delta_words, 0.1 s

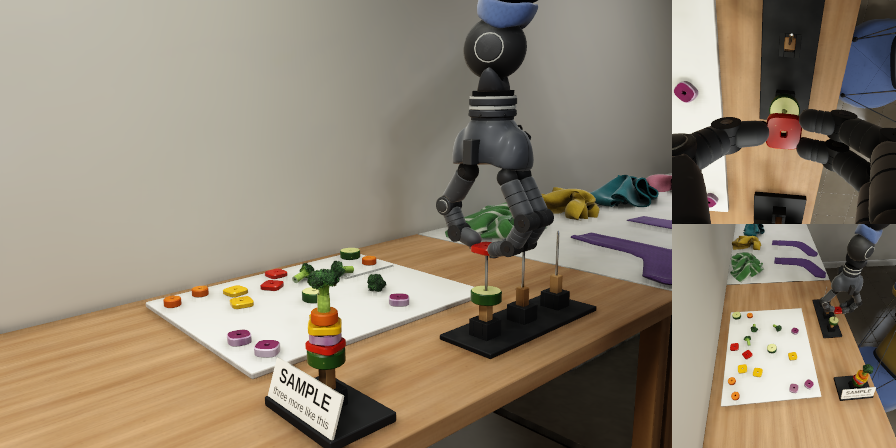R 198 218 794, -1 100 1, 63 2 -77, 26, tips 0 -25 158, 15 23 159, -15 23 160. Camera 349, -1 21 98, 100 4 0

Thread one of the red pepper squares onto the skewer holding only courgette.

R down 7 close 15t500513494i500490495m500487494
